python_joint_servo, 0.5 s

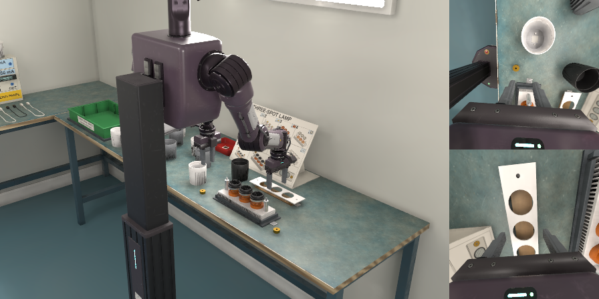R joints 28 -9 -25 44 -14 -72 -51, 523 -12 55, 0 0 -100, -100 -1 0, 79. L joints -21 -10 13 115 -62 -95 -42, 315 199 150, 0 0 -100, 100 2 0, 38. Torso joints 944. Base. Camera -851 -1293 1018, 59 70 -40, 76 -64 0
right.servo_j([0.485, -0.159, -0.438, 0.761, -0.238, -1.255, -0.891])
right.gripper.move(0.079)
left.servo_j([-0.359, -0.169, 0.218, 2.002, -1.087, -1.656, -0.735])
left.gripper.move(0.038)
torso.move(0.944)
base.move(0.000, 0.000, 0.000)

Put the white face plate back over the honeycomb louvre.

right.servo_j([0.563, -0.196, -0.453, 0.552, -0.206, -1.128, -0.915])
